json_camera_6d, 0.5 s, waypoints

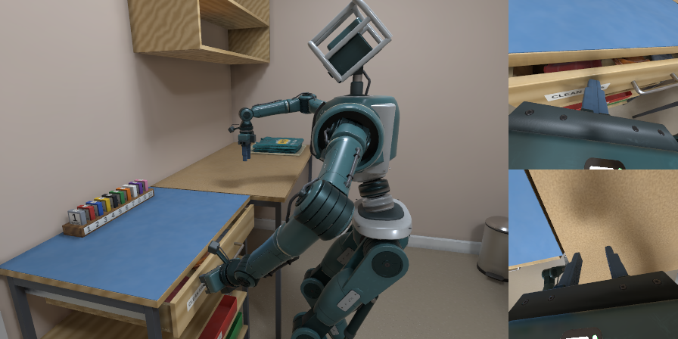R -37 -58 1521, 1 96 27, 29 -26 92, 43. L -144 314 900, -64 33 70, 66 -22 71, 0. Base. Camera 1303, -2 -96 -27
{"right": {"position": [-0.037, -0.058, 1.521], "rotation": [-0.957, -0.065, 0.282, 0.290, -0.262, 0.921], "gripper": 0.043}, "left": {"position": [-0.144, 0.314, 0.900], "rotation": [-0.391, -0.917, 0.079, 0.664, -0.222, 0.714], "gripper": 0.000}, "base": [0.000, 0.000, 0.000]}

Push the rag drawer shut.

{"right": {"position": [-0.038, -0.058, 1.521], "rotation": [-0.957, -0.064, 0.283, 0.289, -0.262, 0.921], "gripper": 0.043}, "left": {"position": [-0.162, 0.314, 0.905], "rotation": [-0.394, -0.916, 0.076, 0.658, -0.224, 0.719], "gripper": 0.000}, "base": [0.000, 0.000, 0.000]}
